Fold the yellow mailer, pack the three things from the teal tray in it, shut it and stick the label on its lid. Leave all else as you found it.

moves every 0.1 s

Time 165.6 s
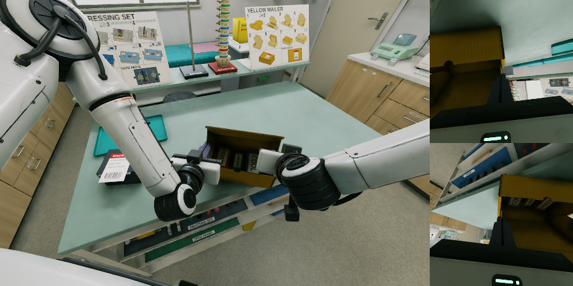C546 R547596329519564575404498526002e590504272 L494598343520536591402503521002e445515311

hold
hold
hold
R500500500
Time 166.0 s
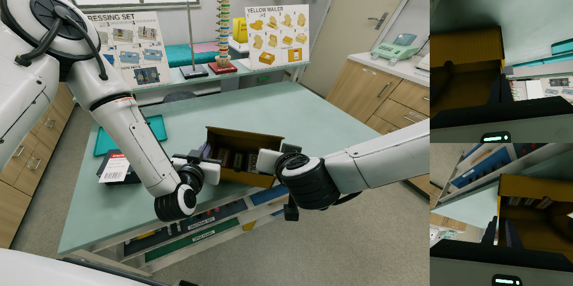C546 R546596330518564575404497526024e590504272 L494598343520536591402503521002e445515311

hold
hold
R499497495
R498491489
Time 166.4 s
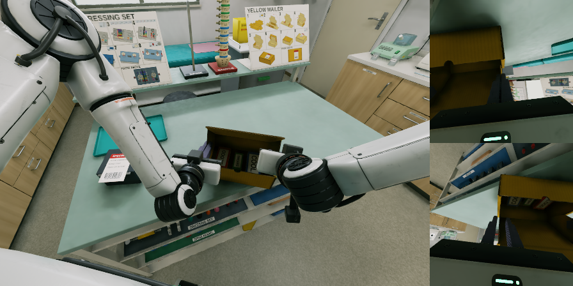C546 R546595328518564575403497526024e591504272 L494598343520536591402503521002e446515311

R497483482499501500500
R498477476498503501500e500480487
R507476479496509505500e508480481
R519478488494517509500e519486477
